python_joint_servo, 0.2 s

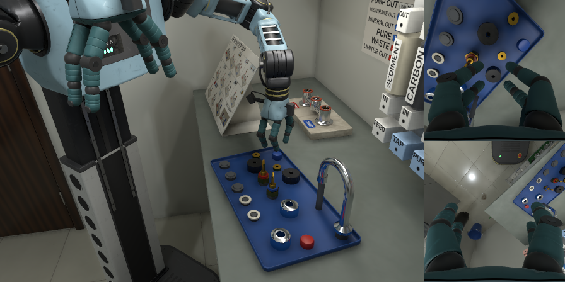R joints -21 134 47 119 -47 83 143, 366 -187 445, 0 0 -100, 0 100 0, 112, tips 19 -66 131, 19 66 131, -19 66 131, -19 -66 131. L joints 41 69 -68 122 -117 79 141, 359 263 116, 0 0 -100, 3 100 0, 33, tips 19 25 131, 19 -25 131, -19 -25 131, -19 24 131. Torso joints 829. Base. Camera 717 -435 586, -56 66 -51, 79 61 -7
right.servo_j([-0.375, 2.343, 0.812, 2.084, -0.818, 1.454, 2.494])
right.gripper.move(0.112)
right.move_thumb(0.019, -0.066, 0.131)
right.move_index(0.019, 0.066, 0.131)
right.move_middle(-0.019, 0.066, 0.131)
right.move_ring(-0.019, -0.066, 0.131)
left.servo_j([0.711, 1.199, -1.183, 2.132, -2.049, 1.376, 2.461])
left.gripper.move(0.033)
left.move_thumb(0.019, 0.025, 0.131)
left.move_index(0.019, -0.025, 0.131)
left.move_middle(-0.019, -0.025, 0.131)
left.move_ring(-0.019, 0.024, 0.131)
torso.move(0.829)
base.move(0.000, 0.000, 0.000)

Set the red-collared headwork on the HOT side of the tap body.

right.servo_j([-0.374, 2.342, 0.812, 2.085, -0.818, 1.453, 2.495])
left.servo_j([0.683, 1.003, -1.266, 2.061, -2.196, 1.379, 2.497])
left.gripper.move(0.034)
left.move_thumb(0.019, 0.025, 0.132)
left.move_index(0.019, -0.025, 0.132)
left.move_ring(-0.019, 0.025, 0.131)
